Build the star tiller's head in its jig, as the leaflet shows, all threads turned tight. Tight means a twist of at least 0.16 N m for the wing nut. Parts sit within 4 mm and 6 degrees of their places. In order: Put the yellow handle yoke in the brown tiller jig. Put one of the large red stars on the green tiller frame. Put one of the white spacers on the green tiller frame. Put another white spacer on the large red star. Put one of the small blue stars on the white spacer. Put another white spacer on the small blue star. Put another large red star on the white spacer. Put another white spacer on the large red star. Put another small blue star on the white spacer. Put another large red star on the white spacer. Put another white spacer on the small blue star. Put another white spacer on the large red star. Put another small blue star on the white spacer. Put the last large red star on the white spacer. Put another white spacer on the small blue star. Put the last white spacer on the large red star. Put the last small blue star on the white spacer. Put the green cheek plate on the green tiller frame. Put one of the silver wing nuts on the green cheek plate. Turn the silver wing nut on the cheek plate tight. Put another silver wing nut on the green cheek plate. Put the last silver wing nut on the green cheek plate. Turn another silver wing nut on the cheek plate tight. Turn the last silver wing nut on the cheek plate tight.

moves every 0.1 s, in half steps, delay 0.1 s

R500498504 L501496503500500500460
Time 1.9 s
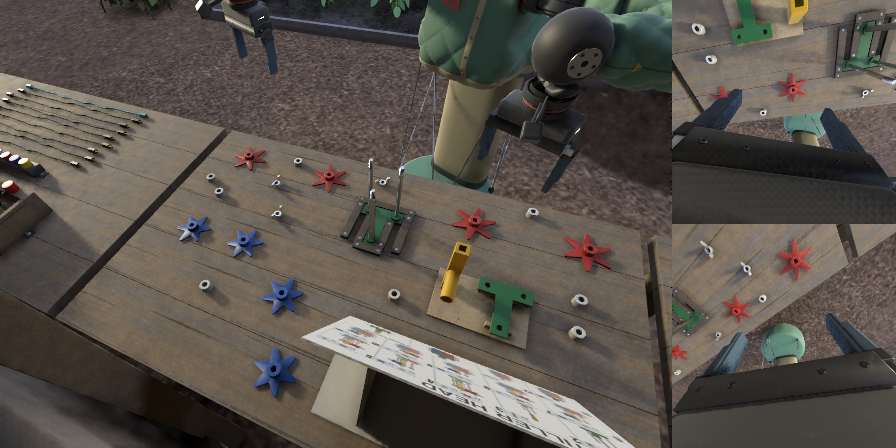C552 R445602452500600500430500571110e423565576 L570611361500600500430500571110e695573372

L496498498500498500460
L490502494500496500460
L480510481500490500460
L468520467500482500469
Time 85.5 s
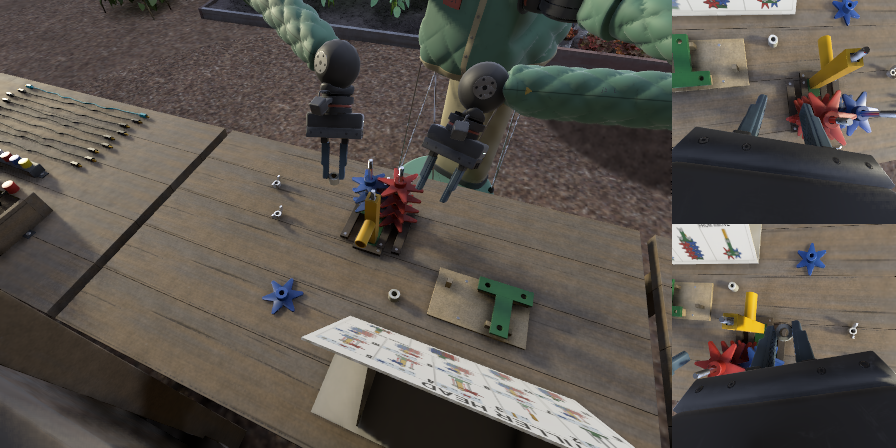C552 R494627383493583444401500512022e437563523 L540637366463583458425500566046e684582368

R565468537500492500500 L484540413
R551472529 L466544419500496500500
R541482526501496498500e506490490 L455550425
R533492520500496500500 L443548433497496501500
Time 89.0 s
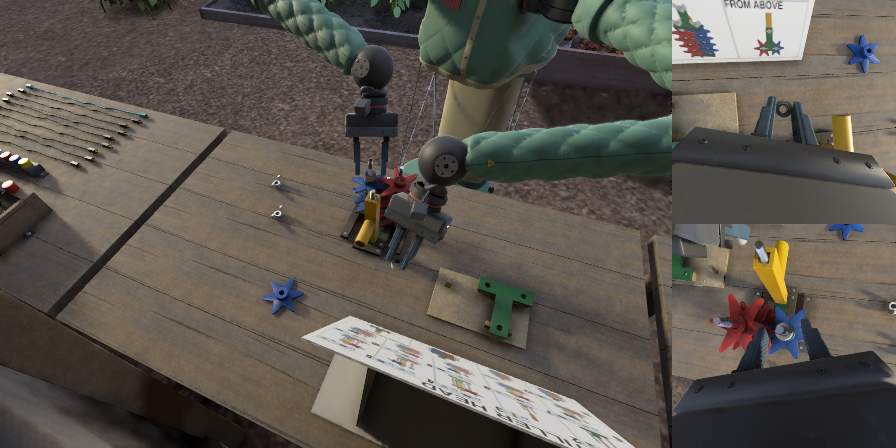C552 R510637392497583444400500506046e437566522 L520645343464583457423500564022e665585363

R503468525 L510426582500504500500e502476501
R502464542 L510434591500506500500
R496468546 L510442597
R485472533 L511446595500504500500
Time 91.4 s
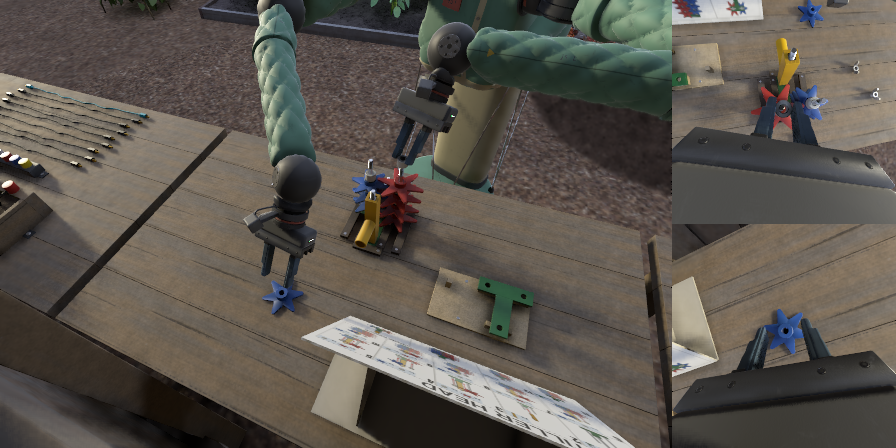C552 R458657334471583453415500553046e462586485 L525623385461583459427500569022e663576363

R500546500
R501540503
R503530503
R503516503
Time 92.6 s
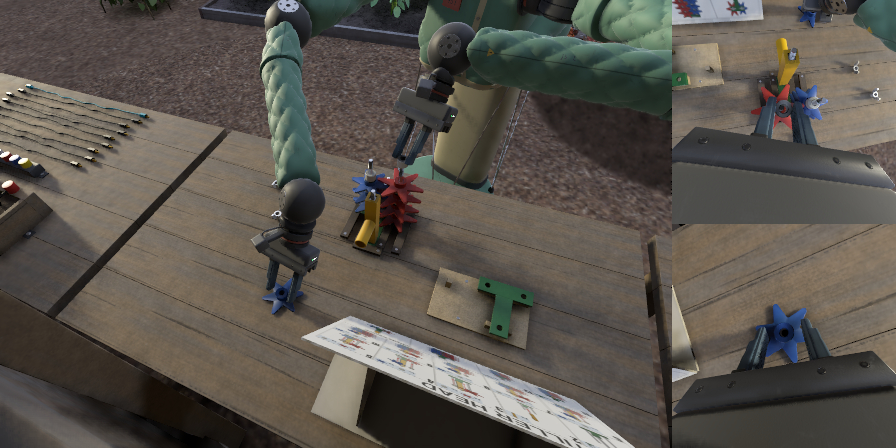C552 R458668334470583453415500553046e464592483 L525623385461583459427500569022e664576363

hold
R500496504
hold
R500496504498500499460 L499498502
R501498503500500500460 L499504502
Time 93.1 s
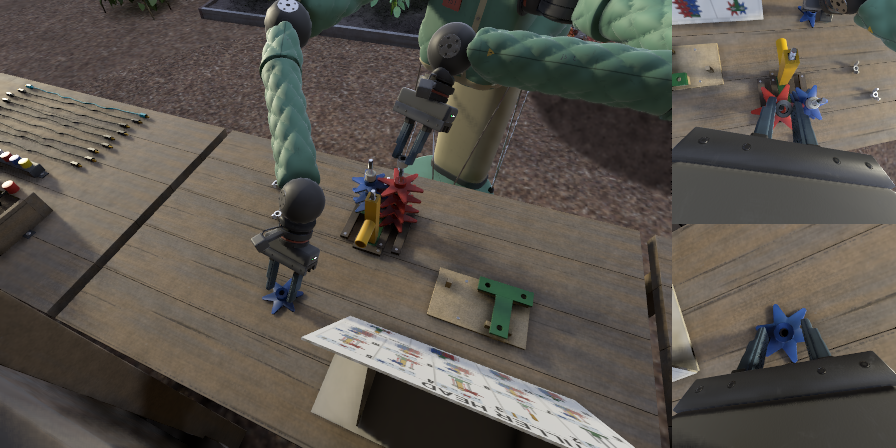C552 R458668334470583453415500553046e464592484 L525623385461583459427500569022e664576363

R501500503500500500460 L499510502
R503500503500500500463 L502518501
L501524503
L500532504e492514499
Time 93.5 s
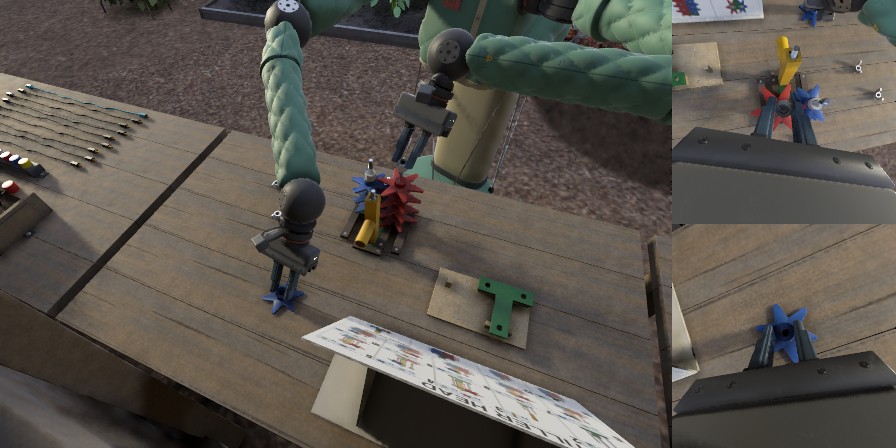C552 R458668334470583453415500553027e464592484 L525627385461582459427500569022e664578363

R500498504 L500532504
R500490504 L500524504
R504476506 L500514504501500498525
R515456517500496500500
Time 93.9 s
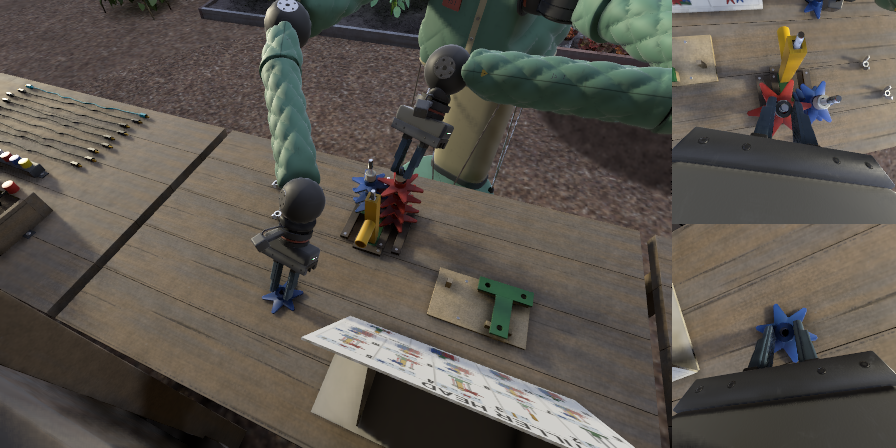C552 R459667334470583453415500553027e463591484 L525633385462583459427500569022e663579363

R526440532500492500500 L500500504
R539432548500486500500
R549430559500482500500 L500496504
R554432563500482500500 L503486503
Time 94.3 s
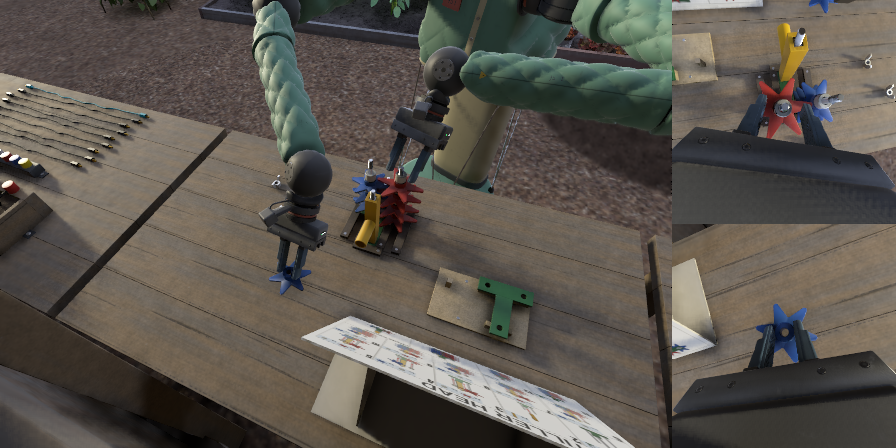C552 R467653343474583450411500545027e455581493 L525633385462583459427500569047e663580363

R556432564501482498500 L506476507
R558432565501482498500 L517468518
R557430567500482500500 L527464530
R559430567500480500500 L534468529
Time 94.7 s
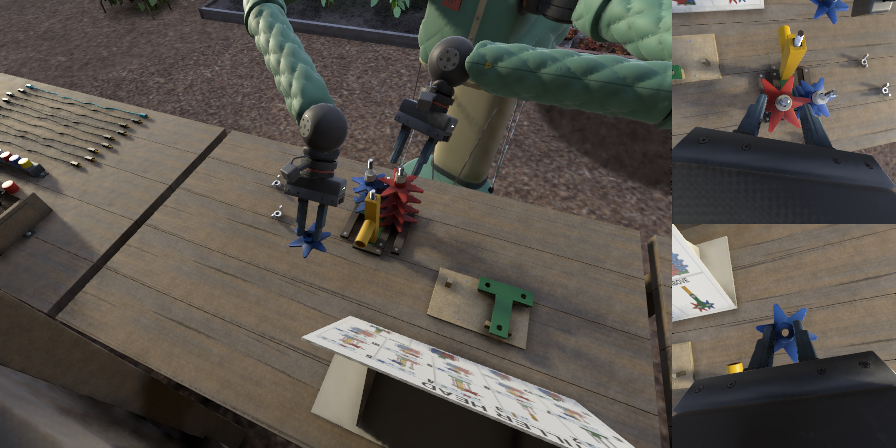C552 R479639357481582447406500533027e447571504 L528628388462583459427500569047e666578363

R558434565501482498500 L536478517503498499509e521492506
R558436565501482498500 L539496488507496494500
R559438567500480500500 L543512457511492489500
R560446570502480501500e486472533 L547526433513490488500
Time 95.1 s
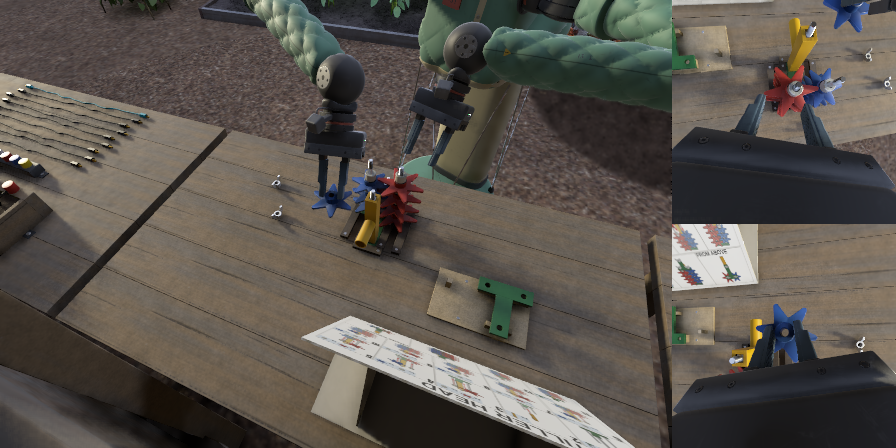C552 R491626371489582444402500519027e442562514 L537627386466586462425500566056e674577365

R562452571503482499500e490472530 L550530421516488487500
R561466568501484498500 L552534415517486485500
R551486560500486500500 L549532418516486487500e533508509
R540498549500488500500 L547532418516488487500
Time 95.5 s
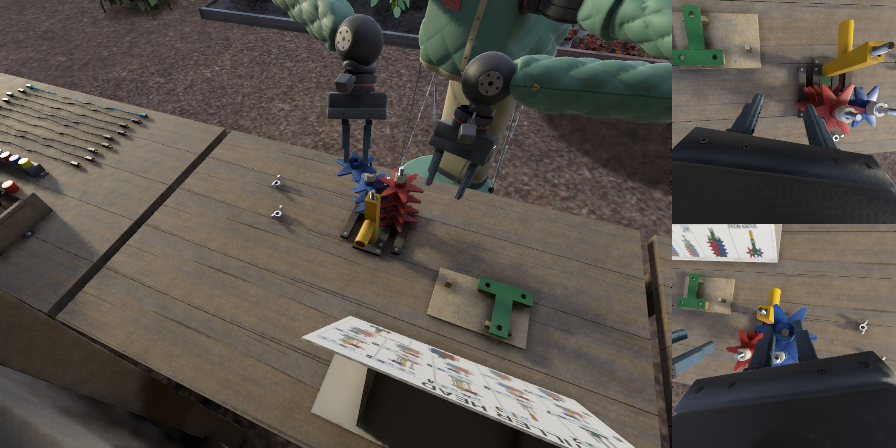C552 R504619384495583444400499507027e439557522 L548635367478593471419499559056e685580368

R532504539501490498500 L549532416516488487500
R525508530 L552536415516486487500
R517510522500496500500 L552532415518486488500
R510510513 L549530418517488490500e502508501
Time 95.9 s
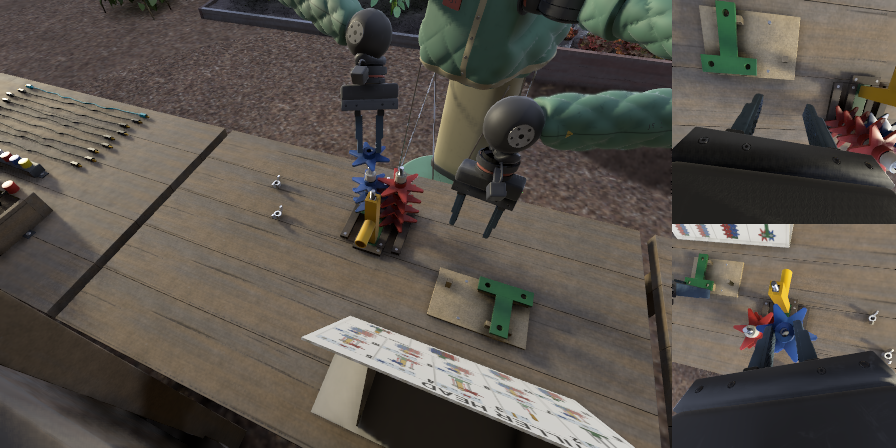C552 R509621391499583444400500502027e438557524 L559643349489598483414500551056e691583370

R505510509500498500500 L548530420517488490500e496508498
L541526430515488491500e491508496
L535526441512490492500e485510494
L528522453509492493500e485510494
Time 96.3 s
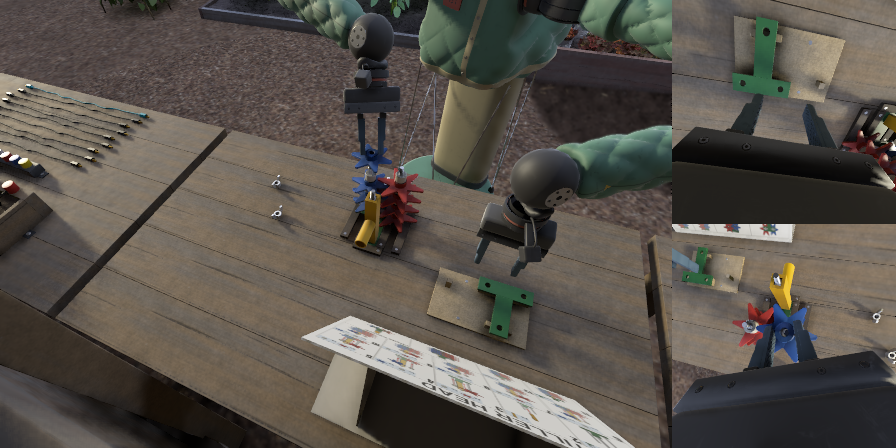C552 R510623391499583444400500501027e437558524 L568650332497600494410500543056e692584370

L524520462509494495500e485510494
L518520473506496496500e485510494
L513522479505496498500e481508492
L506518490e481508494
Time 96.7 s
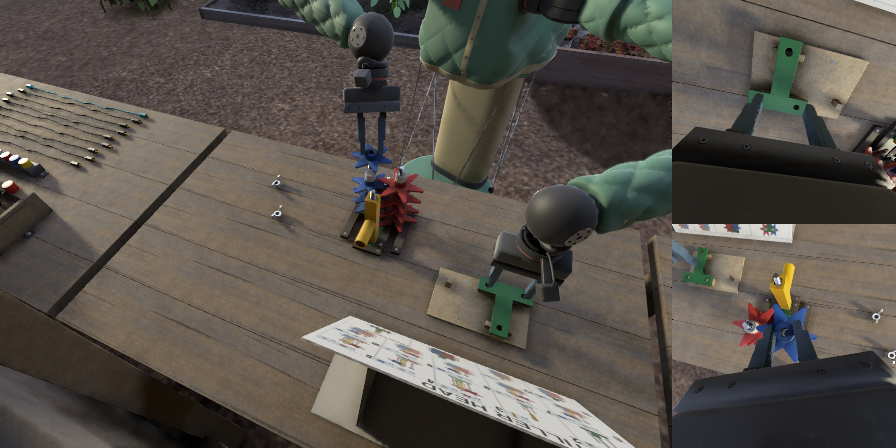C552 R510623391499583444400500501027e437558524 L573655325500600500408500540056e691585370

L503512499e483508493
L500504504e485508494
Le483502495
hold
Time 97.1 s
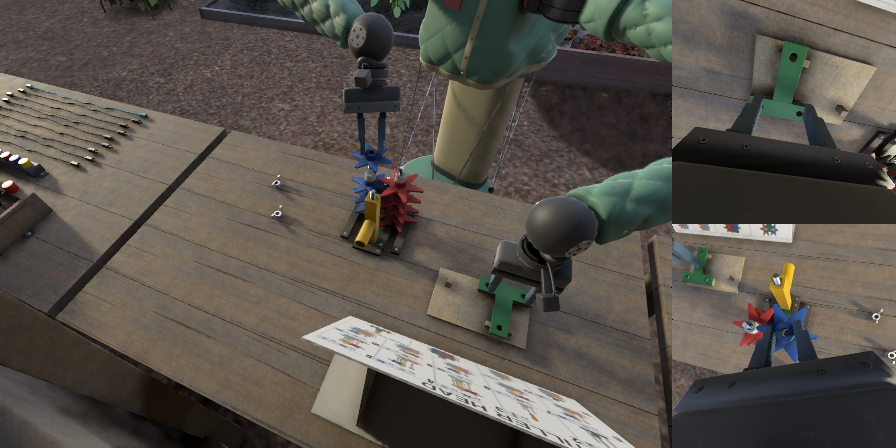C552 R510623391499583444400500501027e437558524 L573657325500600500408500540056e691586370

L499496502
R499498502 L499500502
R499504502 L501510503
R498512504 L501520503
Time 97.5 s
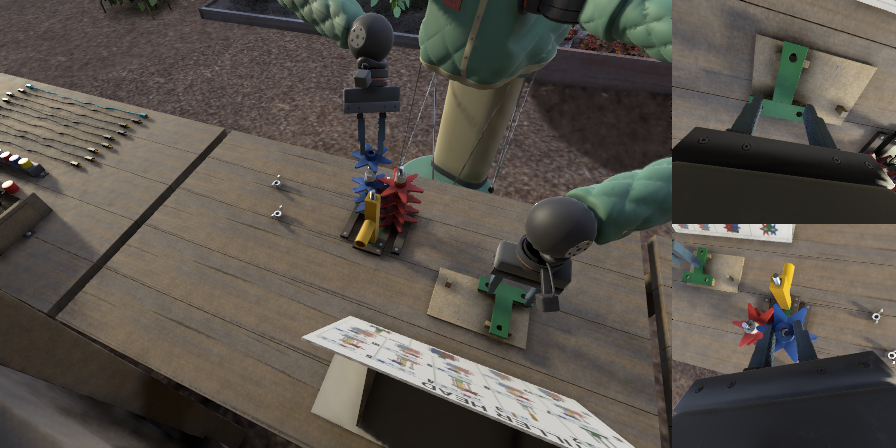C552 R510623391499583444400500501027e437559524 L573659325500600500408500540056e691586370

R498518504 L501532503
R499522502 L499540502
R501528503 L499532502
R501532503 L501518503500500500460
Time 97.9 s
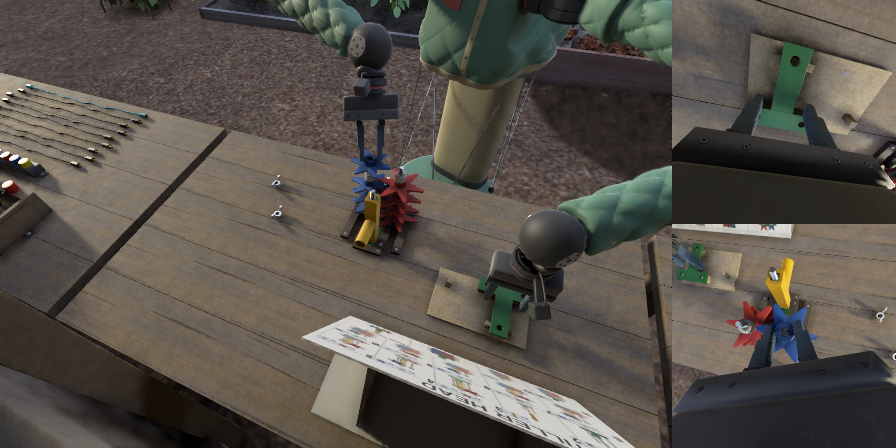C552 R510629391499583444400500501027e437562523 L573667325500600500408500540056e690589369

R500522504 L501504503500500500460
R500512504500500500520 L501500503500500500460
R501504503 L501496503498500499460
R501500503 L501496503498500499490
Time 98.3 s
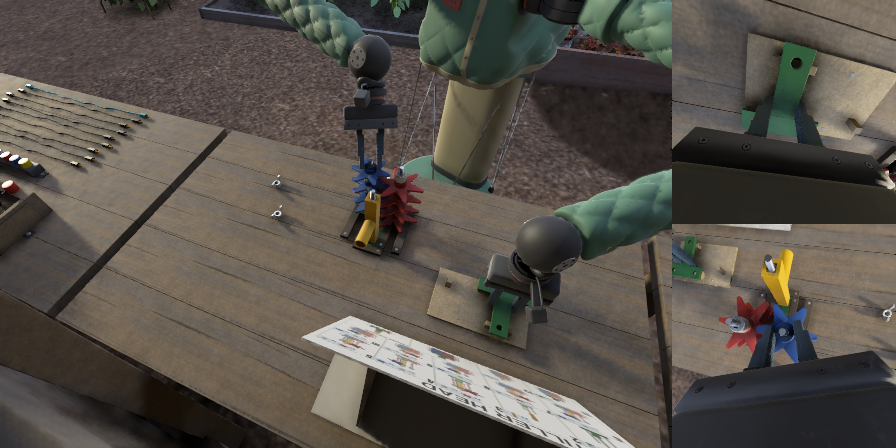C552 R510633391499583444400500501045e437564523 L573668325500600500408500540031e690589369

L501496503500500500490
L499496502500500500490
R500486504 L499486502
R500476511 L498474504
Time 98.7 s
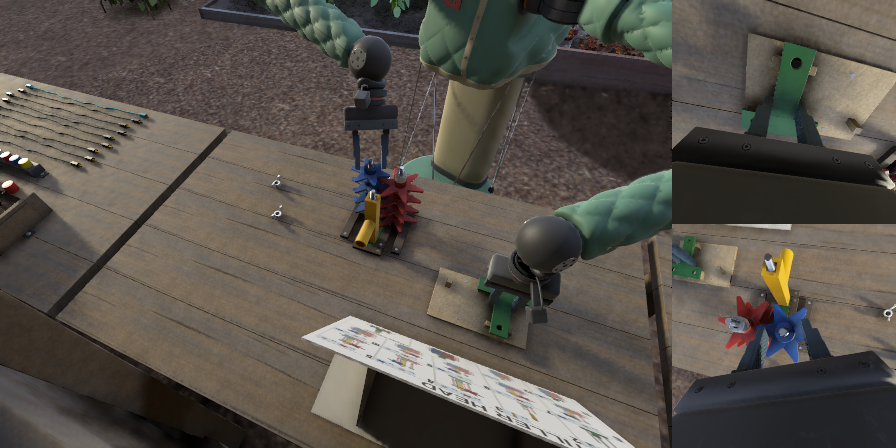C552 R510632391499583444400500501047e437564523 L573668325500600500408500540031e690589369

R501466529 L494458510
R499462545 L481446520e480486492
R490468552502502501500 L461440538e467486486
R478486549504504500500 L446444553e454488486
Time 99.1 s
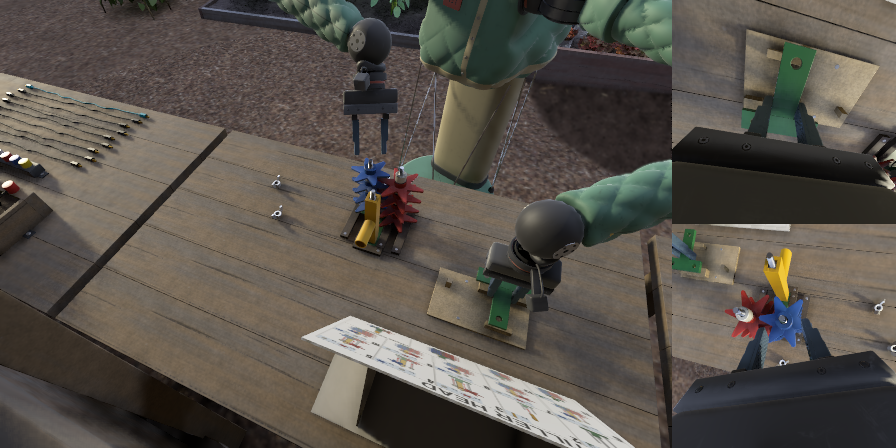C552 R509626399499583445400500502047e435560530 L569658329500600500408500540031e688586369

R452512543512508498500e489504528 L435448560e444488484
R430534534520512498500e489508521 L431450563e440488484
R414548530524516499500e492512514 L431448563500498500500e438486481
R411554528525516497500 L433450563e440490484
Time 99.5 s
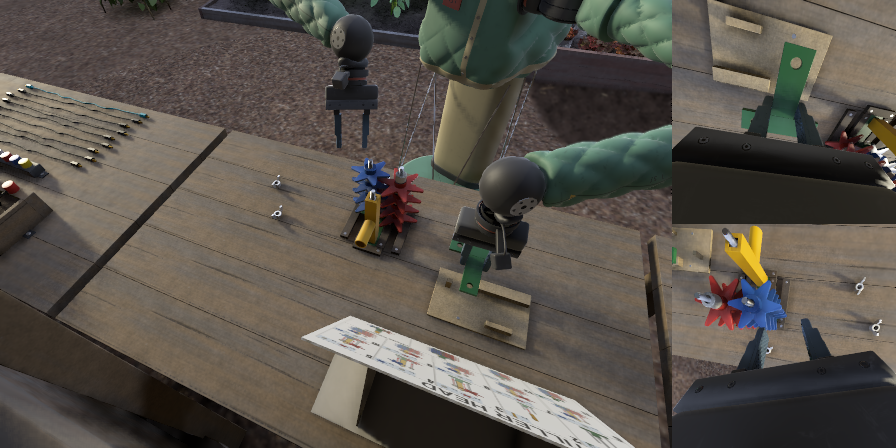C552 R495632406496590456401500510047e432560537 L554648341501600500408501539031e678582366

R406554529525516497500 L432448565e435486484
R406554529526516495500 L432448567e426484485
R408554529526516495500 L432448565e427482488
R408554529524518495500 L432450565e425486489
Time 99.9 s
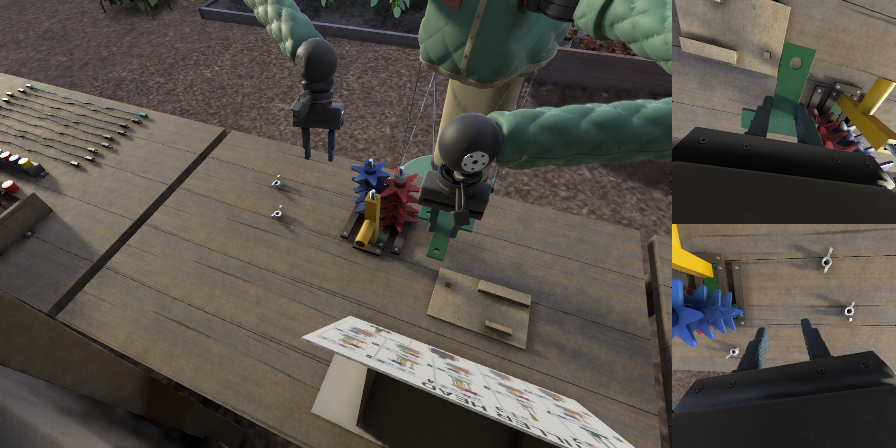C552 R474645412495597475402500522047e430565541 L539638355501600500408501539031e665578363

R410550526524518495500 L434448562500498500500e424484490
R413550527524516495500 L436452560e423484492
R425548525520512493500 L445460555e431486495
R435542521518512494500 L450462549e436484498
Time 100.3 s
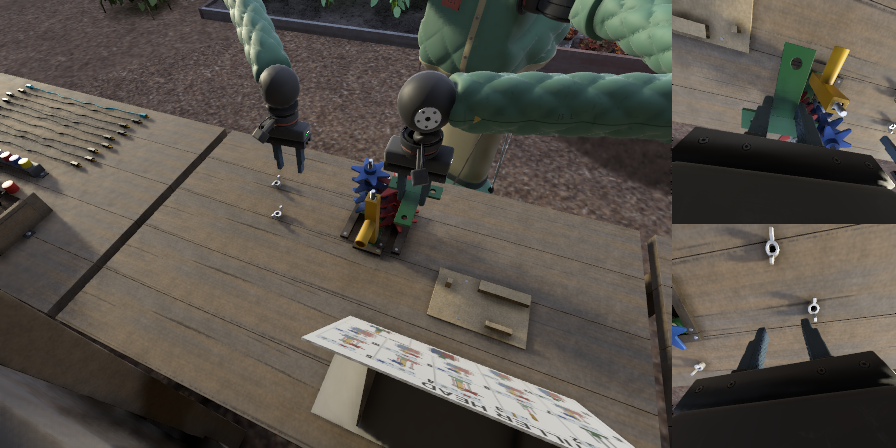C552 R455657417498600492406501534047e428570542 L525629368501600500408501538031e652574362

R452540517512510496500 L461468538
R465538512510506497500 L470476531
R479536509 L477486525
R492536503502502501500 L481492520
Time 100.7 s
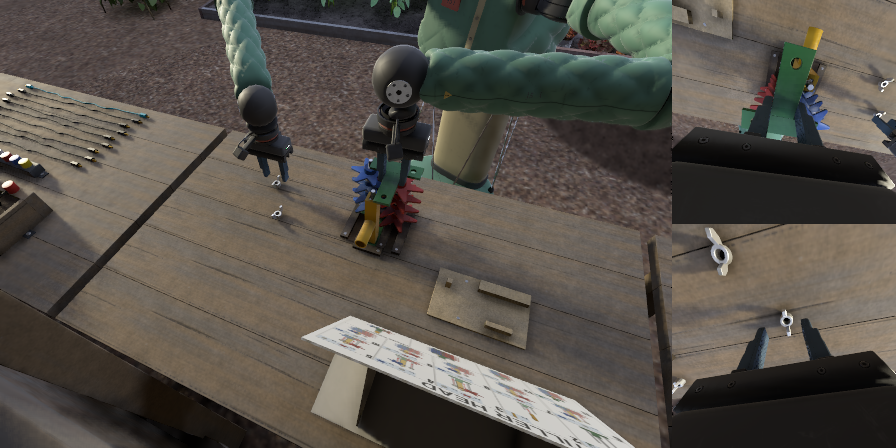C552 R447666420500600500408500538047e428575541 L518624374501600500408501538031e644571362

R498528504 L488500513
R501516503 L494506508
R501506503
hold
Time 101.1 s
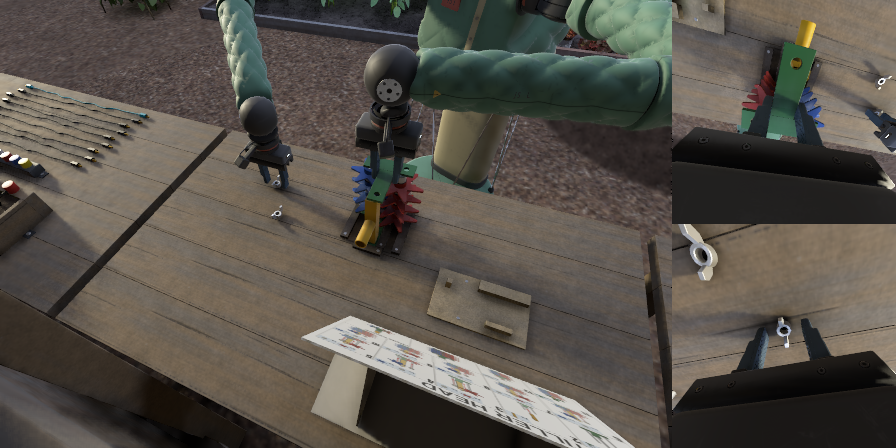C552 R447671420500600500408500539047e428578540 L516626376501600500408501538031e642572362

hold
hold
L497496514
R499498502498500499460 L496498524
R499500502498500499460 L495500533
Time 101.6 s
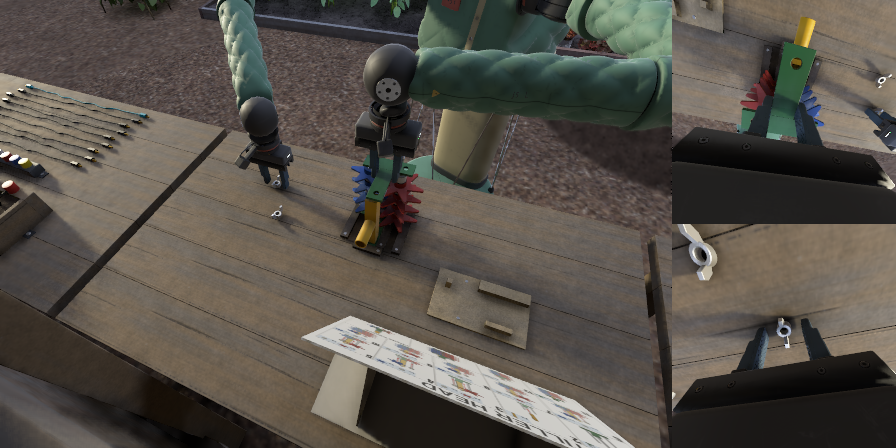C552 R447671420500600500408500539043e428578540 L516626378501600500408501538031e641572362

R500500504500500500460 L495502533
R501500503500500500478 L495506522
L498512510
L500518504e487510499
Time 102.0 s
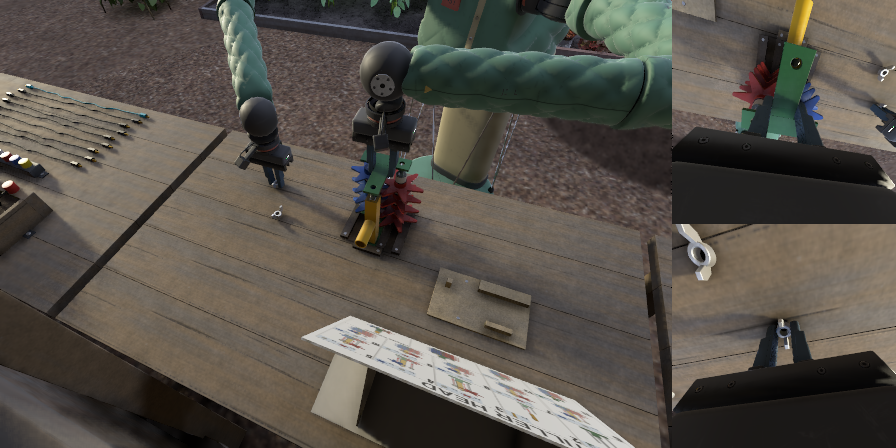C552 R447671420500600500408500539018e428578540 L515628382501600500408501538031e639573361

R501498503 L501520503e487510499
R501488503 L499516502499502502500e487514499
R504476502 L501512503499502502524e492512499
R519458495500504500500 L501504503500500500500
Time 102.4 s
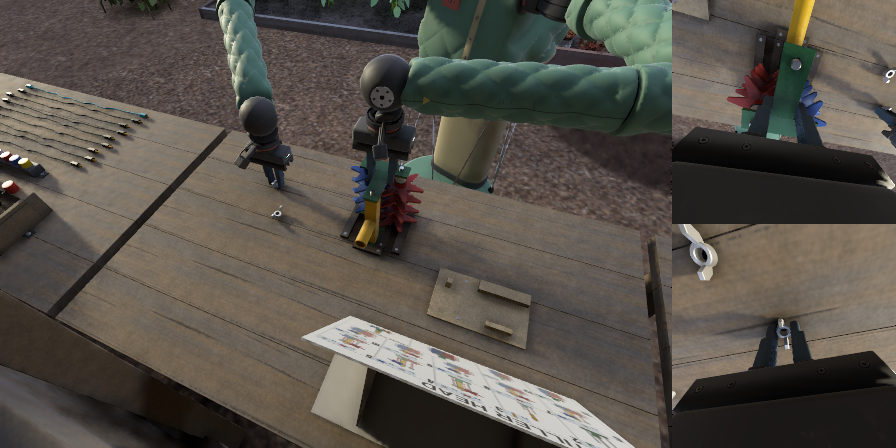C552 R447669420500600500408500539018e428577540 L515633382500600500408500539031e640574361

R538442485500510500500 L500498504
R559434477500514500500
R575434470500518500500e522470451 L501496503
R580436468500520500500 L502488501
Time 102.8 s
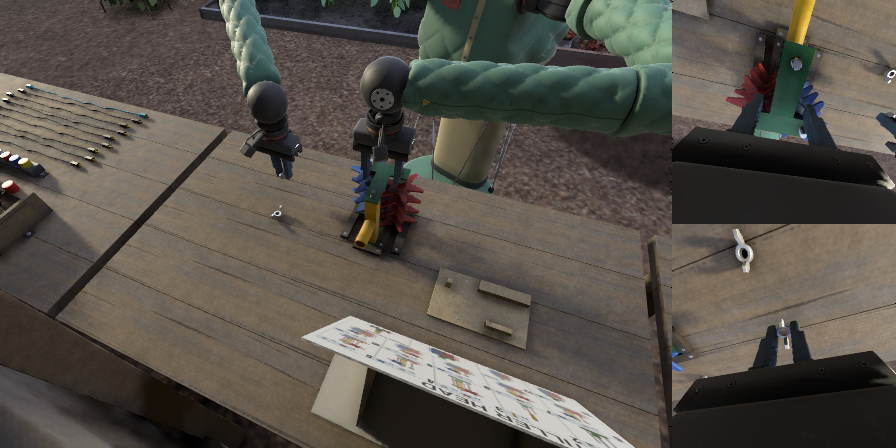C552 R459657414500600500412500548018e431569535 L515633382500600500408500539055e640574361

R578436467500520500500 L502476501
R578436467500518500500 L504460495
R580436468501518498500 L512450486
R582434469501520498500 L528458464e522492500
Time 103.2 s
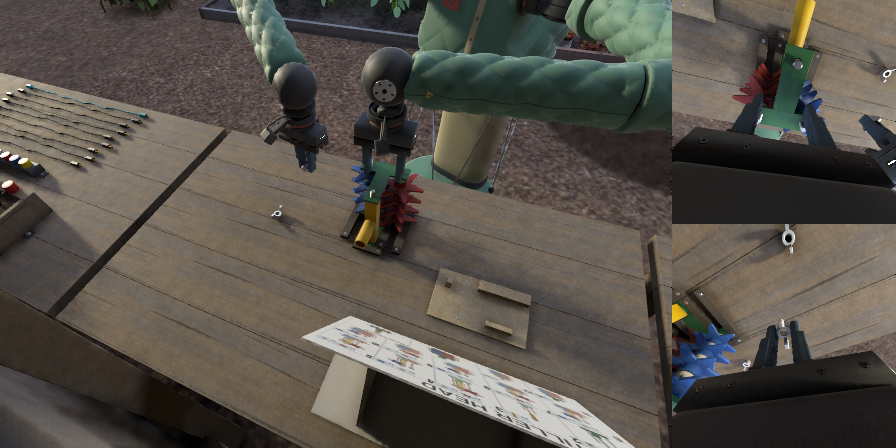C552 R477643407500600500420500560018e437562525 L516626380500600500408500539055e641572362

R580436468500520500500 L545476443e539496501
R580436468500520500500 L556486426e549506501
R578436467498520499500 L559486418e551512502
R570442472498518499500 L559484420e544508503
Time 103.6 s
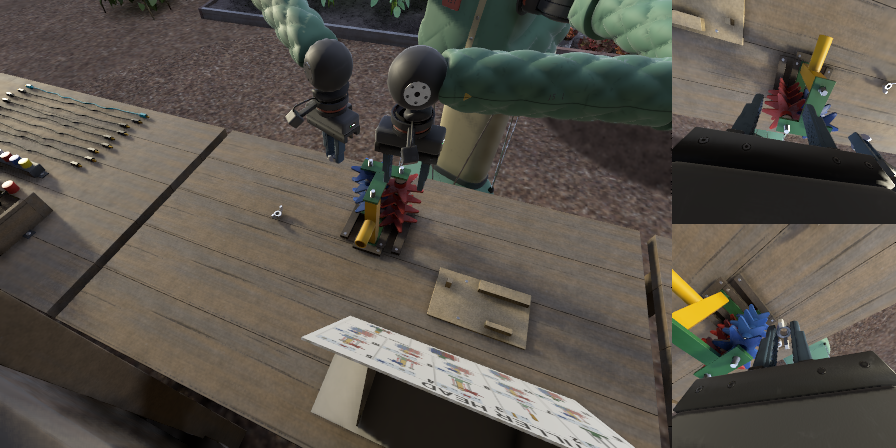C552 R494630399500600500431500572018e444554514 L527623365500600500408500539055e654572362

R561450477500516500500 L558486422e542504504
R551460482500512500500 L552486431
R541468484498510499500 L545488438
R532478489498508499500 L535492452
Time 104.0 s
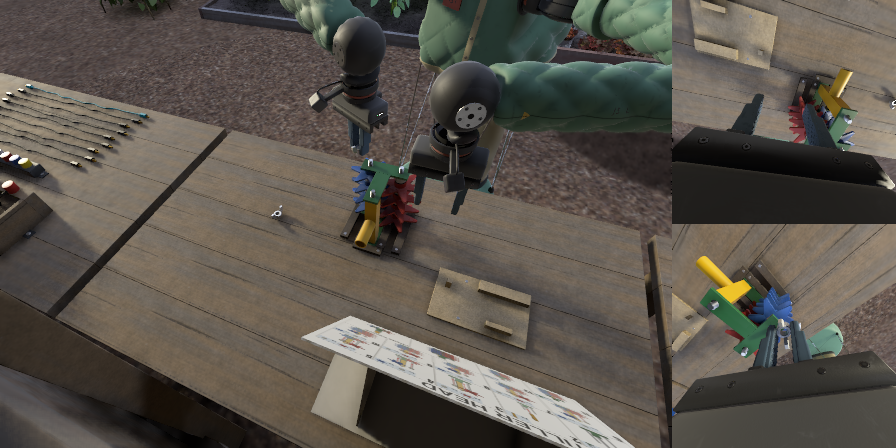C552 R506621394500600500438500579018e450549508 L539620349500600500408500539055e665572363

R525486493500506500500 L526492463
R515498495 L518492477
R507506499e510512480 L512494487
Re509508484
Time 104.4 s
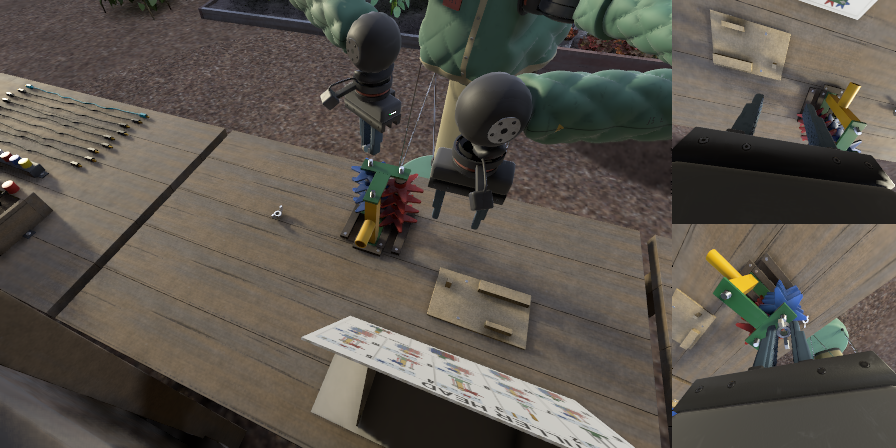C552 R510621392500600500440500580018e452548505 L544620342500600500408500539055e668573364

R500498504 L502496501
hold
hold
hold
hold
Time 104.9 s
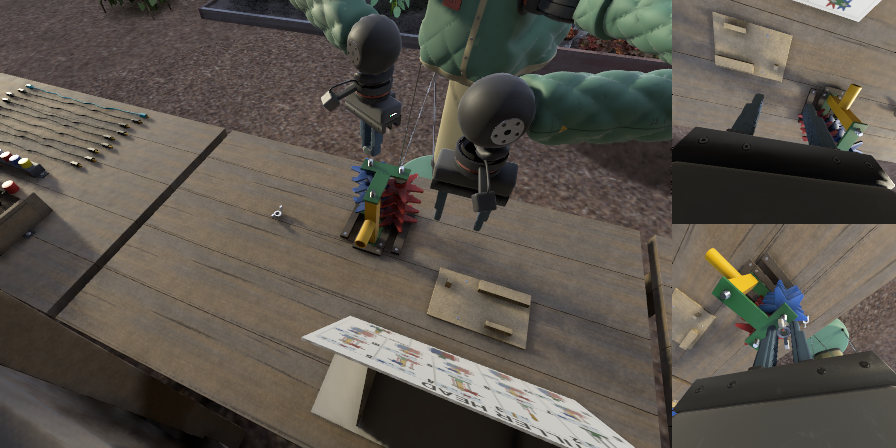C552 R510621392500600500440500580018e453547505 L544620342500600500408500539055e668573364

R501498503
R499498502
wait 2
R500498504
hold
R500500504
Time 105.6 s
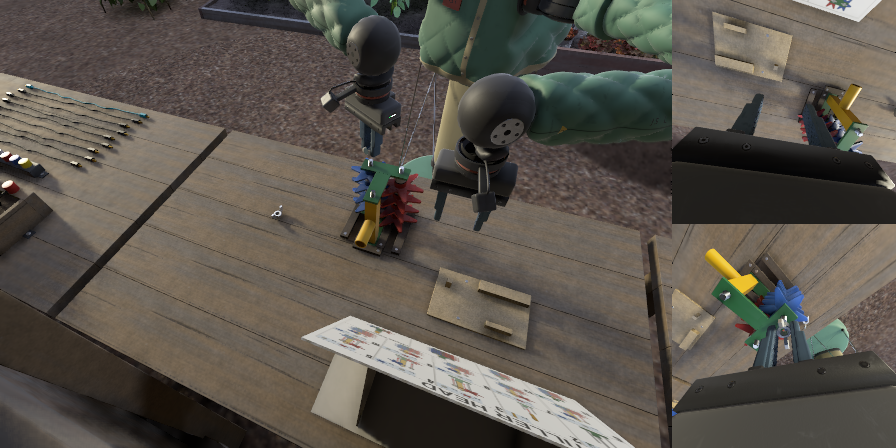C552 R509622392500600500440500580018e453547505 L544620342500600500408500539055e668573364

R501508503
R501514503
R501518503
R500518504
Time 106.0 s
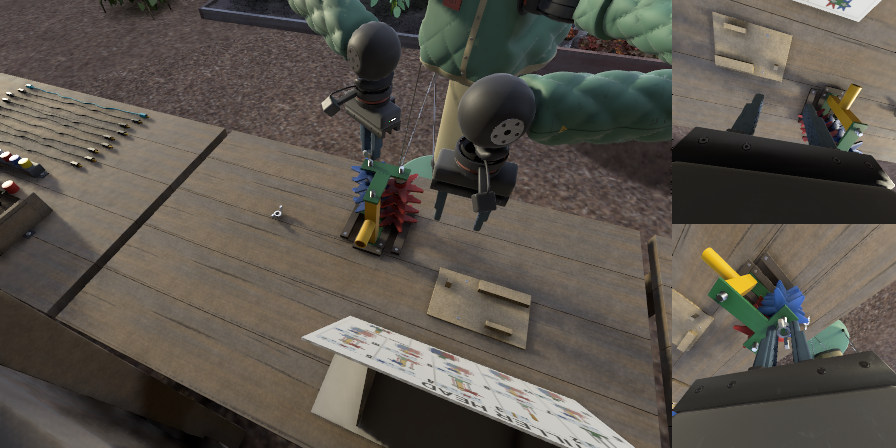C552 R510625392500600500440500580018e452549504 L544620342500600500408500539055e668573364

R500516504
R501512503
R499510502
R499506502500526500500
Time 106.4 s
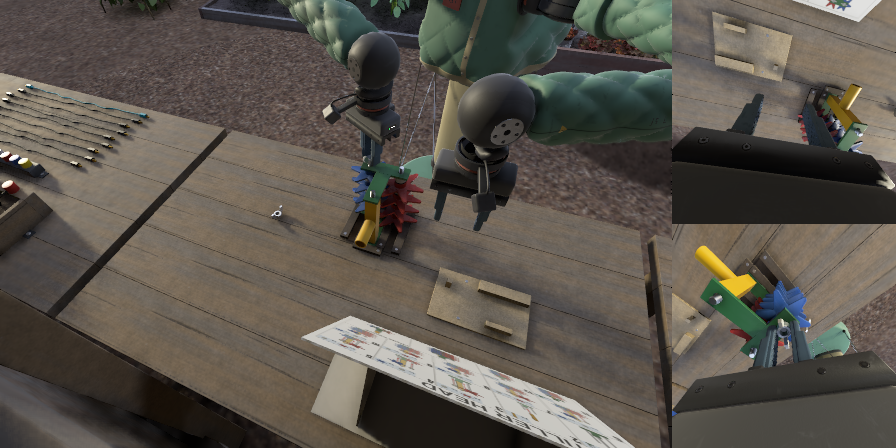C552 R510628392500600500440500580018e452551504 L544620342500600500408500539055e668573364

R499504502500570500500e512496487
R499504502500600500500
R499504502500610500500
R499504502500586500500e513488488
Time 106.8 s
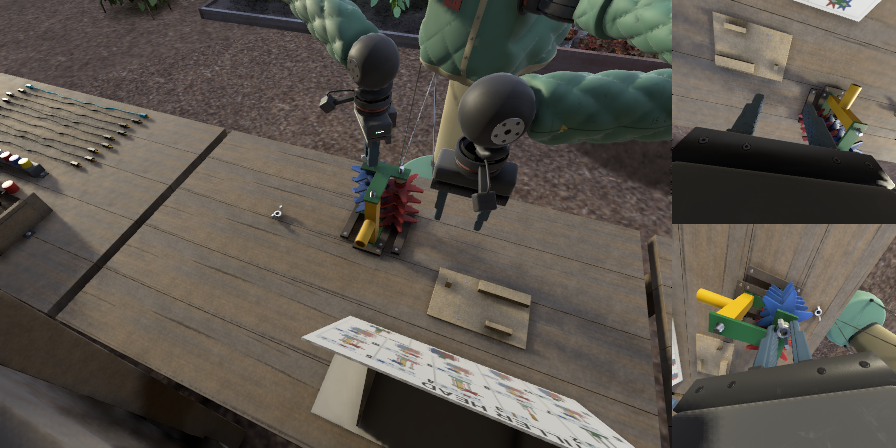C552 R510628392500600500501500600018e454547504 L544620342500600500408500539055e668573364

R498504504500542500500
hold
hold
hold
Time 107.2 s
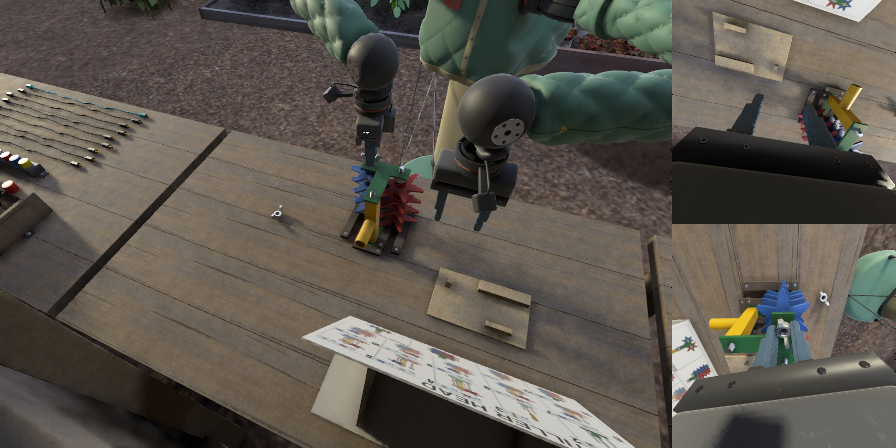C552 R510628392501600500519500598018e454545504 L544620342500600500408500539055e668573364

R499502502499500502528
hold
R498500504
R500494504
R498478510
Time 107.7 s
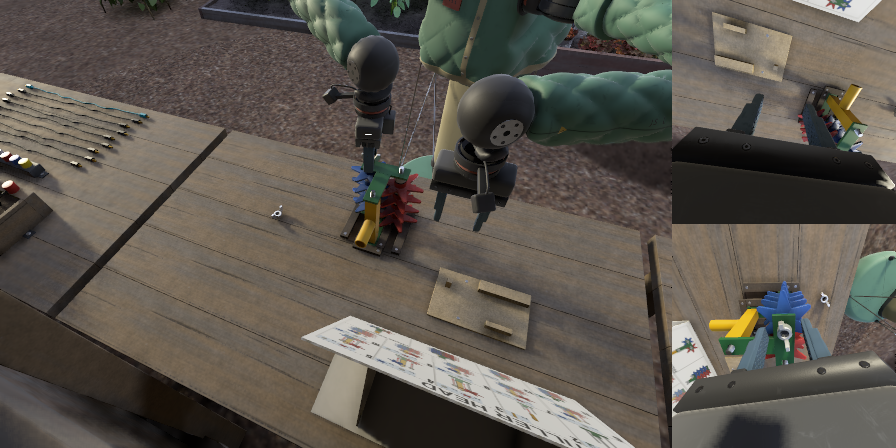C552 R509629392500600500519500598046e455544504 L544620342500600500408500539055e668573364

R494470521
R475476535500492500500
R460492544500482500500
R478498547500478500500 L498496504
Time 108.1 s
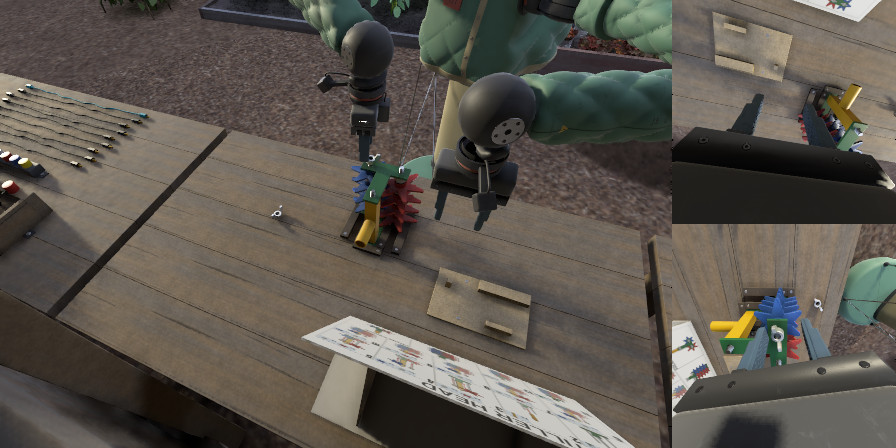C552 R504625399500600500513500599047e450543511 L544620342500600500408500539055e668573364

R510500545501478498500
R530498532500478500500
R539498516500478500500
R548496494500478500500e522508462
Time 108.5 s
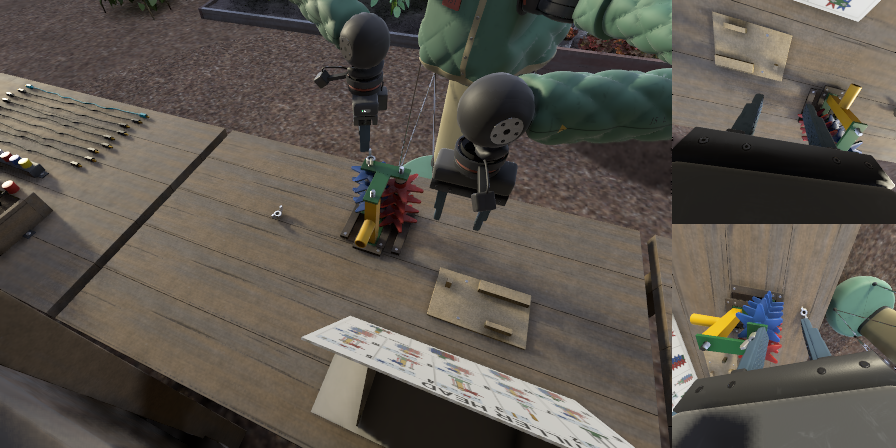C552 R509625405500600499496501600047e448543514 L544620342500600500408500539055e669573364

R547496476500478500500
R522498462500478500500
R493498454501478498500
R468498463500478500500
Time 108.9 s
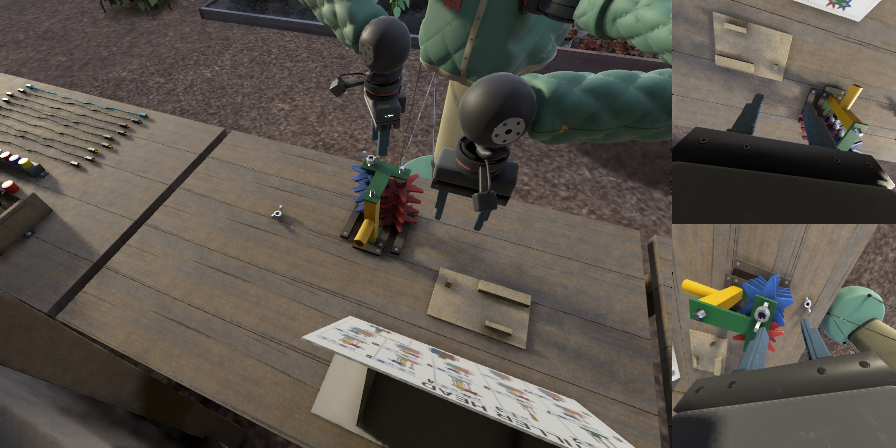C552 R514625397500600500479500598046e453545506 L544620342500600500408500539055e668573364

R454498479498478499500
R442498498498480499500
R437498515500480500500
R458496535499478502500e479512524
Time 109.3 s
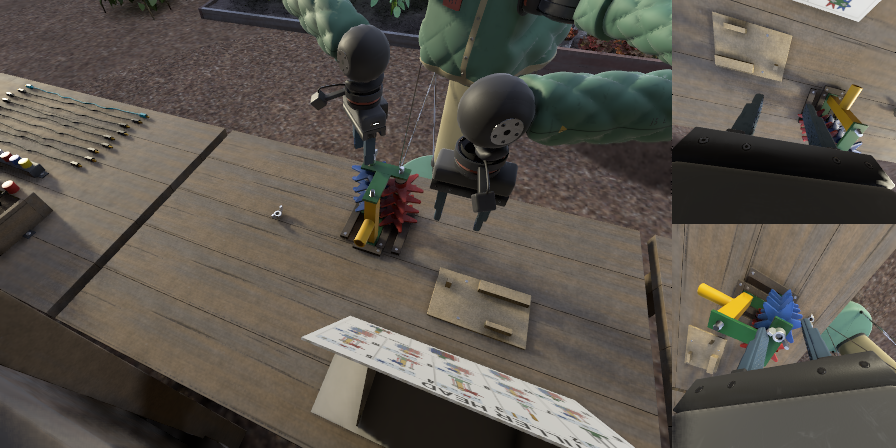C552 R502626395501600500464500593047e449549509 L544620342500600500408500539055e668573364

R485496548499478502500e480506527
R512496544500478500500e491504511
R528498531500478500500e499508497
R546498514500478500500
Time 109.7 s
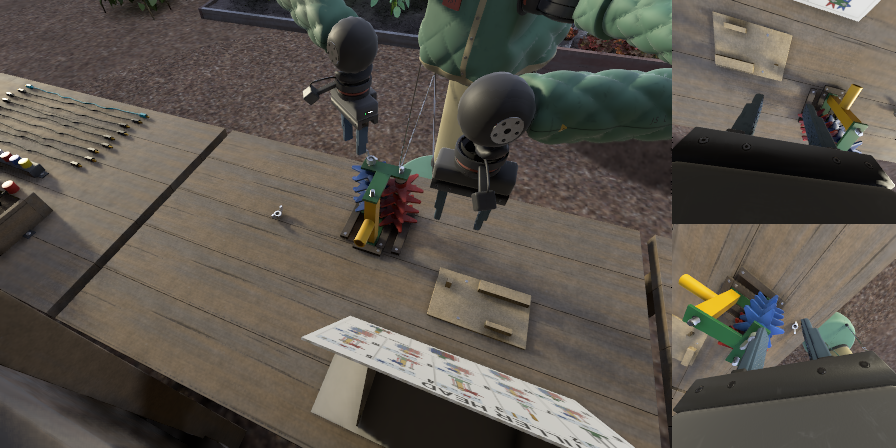C552 R503625403500600499449500586047e446548515 L544619342500600500408500539055e669573364

R554498500500478500500
R540498477500478500500
R517498457500478500500
R493498454500478500500
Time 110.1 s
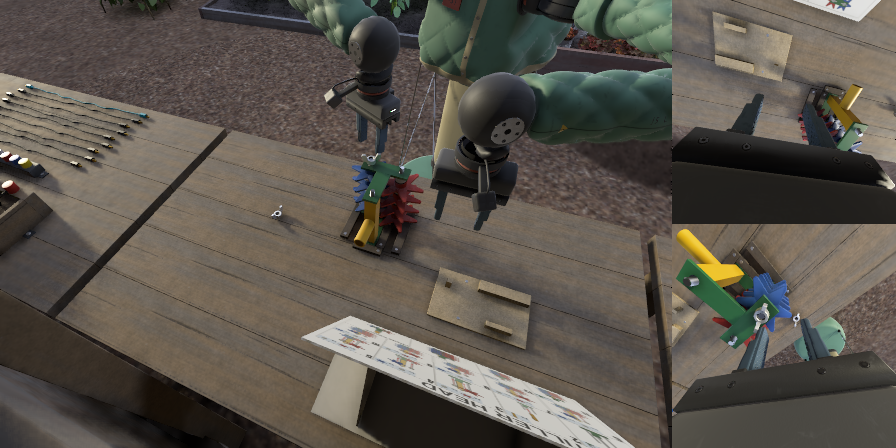C552 R511626399500600500435500576046e449549508 L544620342500600500408500539055e668573364

R474498459500478500500
R451496471498480499500
R440496484498478499500
R450496512500478500500e487518512
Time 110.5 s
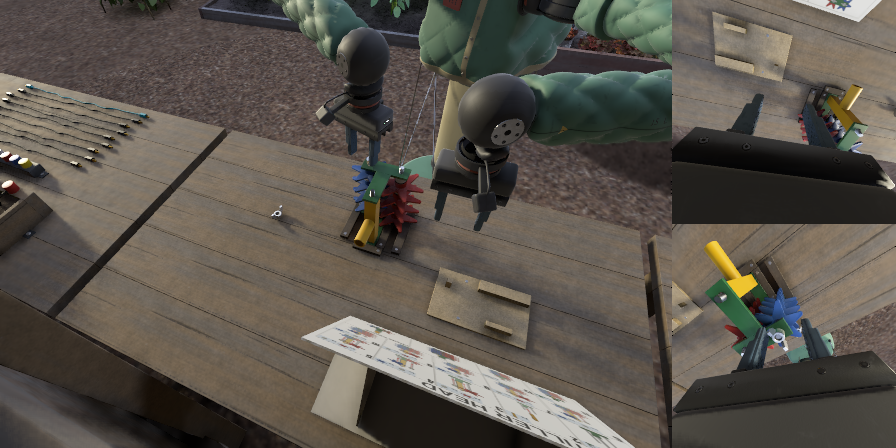C552 R502626391500600500423500564047e449553507 L544620342500600500408500539055e668573364

R468498537500480500500e483508521
R488498545499480502500
R509496541499478502500
R533496535500478500500
